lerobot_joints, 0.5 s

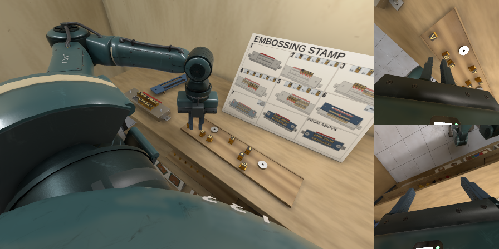R joints 40 112 -14 123 -60 103 -154, 260 -404 257, 0 0 -100, 0 100 0, 110. L joints 98 79 -101 131 89 -86 -80, 330 306 68, 0 0 -100, 74 -67 0, 19. Torso joints 336. Base. Head 49 47. Camera 81 61 443, 45 52 -73, 76 -65 0
{"right_j1.pos": 40.2, "right_j2.pos": 112.1, "right_j3.pos": -14.0, "right_j4.pos": 123.5, "right_j5.pos": -59.8, "right_j6.pos": 102.8, "right_j7.pos": -153.6, "right_grip.pos": 100, "left_j1.pos": 97.5, "left_j2.pos": 78.7, "left_j3.pos": -101.2, "left_j4.pos": 130.7, "left_j5.pos": 88.7, "left_j6.pos": -86.2, "left_j7.pos": -80.0, "left_grip.pos": 17, "t1.pos": 335.5, "forward.pos": 0.0, "left.pos": 0.0, "turn_left.pos": 0.0, "pan.pos": 49.3, "tilt.pos": 46.8}

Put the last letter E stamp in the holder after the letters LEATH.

{"right_j1.pos": 40.2, "right_j2.pos": 112.1, "right_j3.pos": -13.9, "right_j4.pos": 123.4, "right_j5.pos": -59.8, "right_j6.pos": 102.9, "right_j7.pos": -153.6, "right_grip.pos": 100, "left_j1.pos": 97.8, "left_j2.pos": 49.2, "left_j3.pos": -102.2, "left_j4.pos": 126.3, "left_j5.pos": 90.4, "left_j6.pos": -81.7, "left_j7.pos": -80.1, "left_grip.pos": 17, "t1.pos": 335.0, "forward.pos": -0.1, "left.pos": 0.1, "turn_left.pos": 0.0, "pan.pos": 49.3, "tilt.pos": 46.8}
